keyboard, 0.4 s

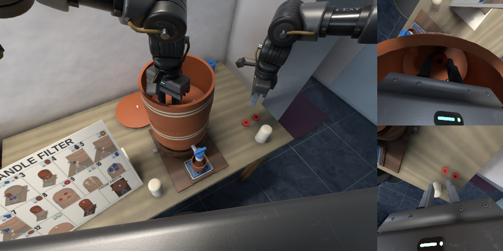R 244 524 456, 0 100 0, 29 0 96, 30. L -61 436 348, -7 99 -11, -84 0 54, 35. Base. Head -7 57. Camera 717, 0 84 54, 100 0 0

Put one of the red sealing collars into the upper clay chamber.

L> f15 x2
